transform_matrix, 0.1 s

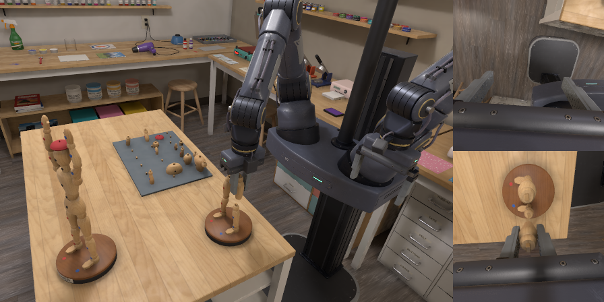R 464 6 186, 0 0 -100, -100 8 0, 26. L 240 256 265, 0 0 -100, 0 -100 0, 110. Base. Camera 923 499 707, -54 -66 -52, -80 60 7
right matrix: -0.076 -0.997 0.003 0.464 -0.997 0.076 -0.002 0.006 0.002 -0.003 -1.000 0.186; gripper: 0.026
left matrix: 1.000 0.000 -0.002 0.240 0.000 -1.000 -0.001 0.256 -0.002 0.001 -1.000 0.265; gripper: 0.110
base: 0.000 0.000 0.000

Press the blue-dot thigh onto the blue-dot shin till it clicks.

right matrix: -0.076 -0.997 0.003 0.463 -0.997 0.076 0.001 0.007 -0.001 -0.003 -1.000 0.180; gripper: 0.000
left matrix: 1.000 0.000 -0.001 0.240 0.000 -1.000 -0.001 0.256 -0.001 0.001 -1.000 0.265
